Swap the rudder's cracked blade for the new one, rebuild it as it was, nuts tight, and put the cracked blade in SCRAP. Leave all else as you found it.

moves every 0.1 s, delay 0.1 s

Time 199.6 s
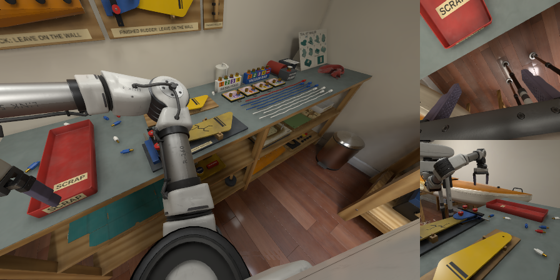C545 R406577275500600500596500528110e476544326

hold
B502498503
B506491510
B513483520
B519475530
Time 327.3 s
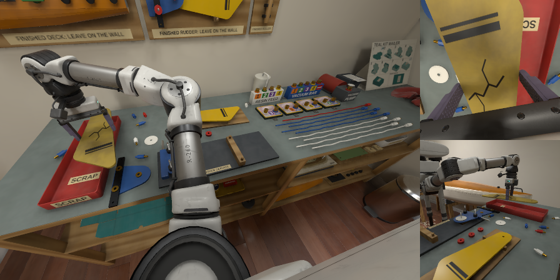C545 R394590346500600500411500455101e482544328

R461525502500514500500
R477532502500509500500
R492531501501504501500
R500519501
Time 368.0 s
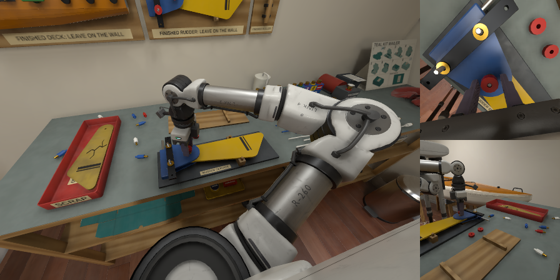C545 R481601336500600500519500598038e562540295

R500500500500453500500
R500500500500443500500e504527511
R500500500500442500500
R500500500500441500500
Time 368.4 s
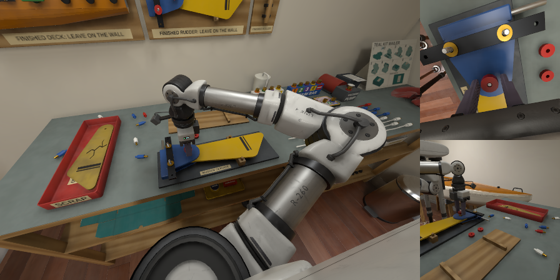C545 R481601336500600500467500594038e563547297

R500500500501441500500
R500500500500442500500e500514506
R499500500500442500500e500506503
R500500500500442500500
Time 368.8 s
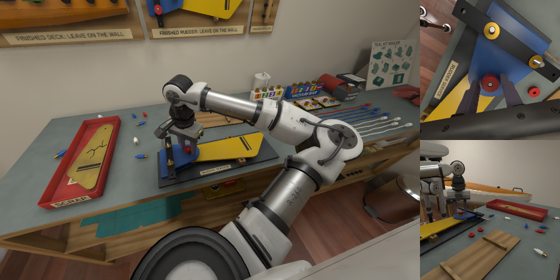C545 R481601336500600500404500528038e564556301

R500500500500441500500e500500500
R500500500500441500500
R500500500500442500500e501496498
R500500500500442500500e500500500
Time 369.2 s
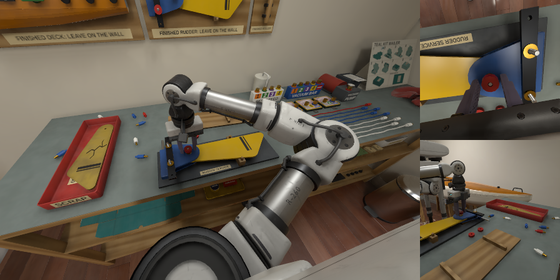C545 R481601336500600500410500456038e564557302

R500500500500442500500e500494498
R500500500500441500500e500500500
R500500500500441500500e501499499
R500500500500441500500e501502500
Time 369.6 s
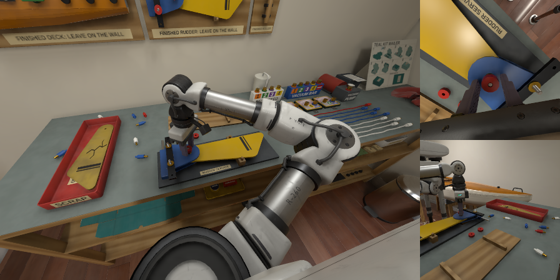C545 R481601336500600500473500404038e564556301

R500500500500442500500e500503501
R500500500500442500500e500500500
R500500500500441500500e500500500
R500500500500441500500e500497499
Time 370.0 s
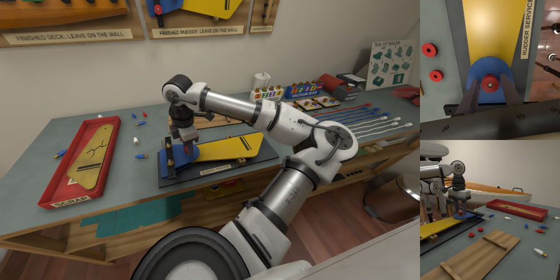C545 R481601336500600500563500422038e564557301

R500500500500442500500
R500500500500442500500e500498499
R500500500500441500500e500500500
R500499500500441500500e500494498
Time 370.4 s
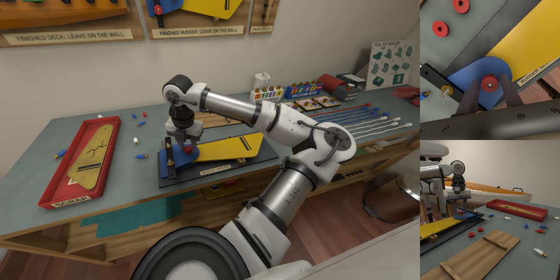C545 R481601336500600500600500495038e564557301

R500500500500445500462
R500500500500465500500e499502501
R500500500500486500500
R500500500500497500500
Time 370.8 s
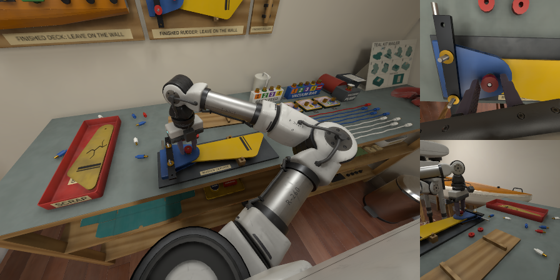C545 R481601336500600500583500555038e564557301

hold
hold
hold
hold
R500500500500524500500
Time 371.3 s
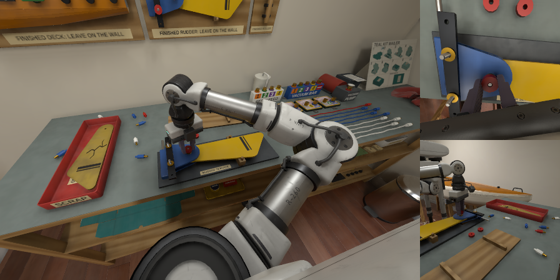C545 R481601336500600500583500556027e564557302

R500500500500547500500
R500500500500558500500
R500500500500558500500
R500500500500558500500
